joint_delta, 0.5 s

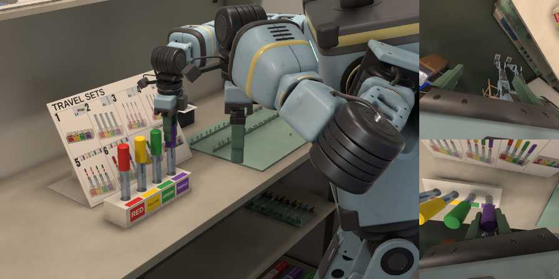R joints 96 38 -93 101 85 -85 76, 462 -174 180, 0 0 -100, -23 -97 0, 29. L joints 118 76 -77 134 -66 108 -118, 280 324 381, 0 0 -100, 0 -100 0, 110. Torso joints 502. Base. Camera 280 1299 807, 5 -92 -40, -100 -5 1

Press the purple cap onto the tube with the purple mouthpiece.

R486499495494487512497471 L501498500498500501500500 B500500500
